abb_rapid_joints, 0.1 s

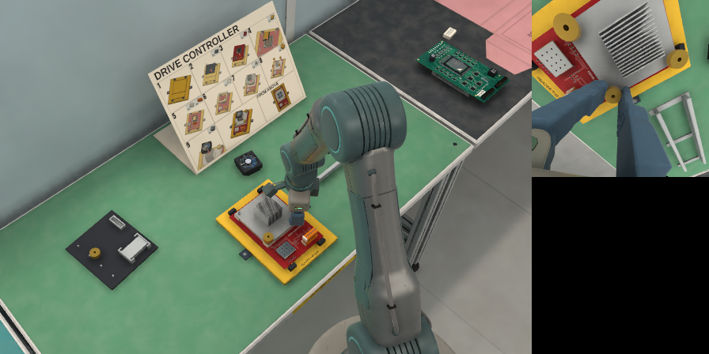R joints 21 29 124 -6 21 117, 462 -172 50, 8 -7 -99, 74 -66 11, 22. Torso joints 175. Base. Camera -120 407 1273, 46 -38 -80, -63 -78 1
MoveAbsJ [20.6,29.4,123.9,-6.0,20.7,116.5], vmax, fine, tool0;
g_MoveTo 22.0;
Set_torso [175.2];
Set_base [0.0,0.0,0.0];

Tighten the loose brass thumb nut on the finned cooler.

MoveAbsJ [19.8,29.8,123.1,-11.6,23.2,149.4], vmax, fine, tool0;
g_MoveTo 0.3;
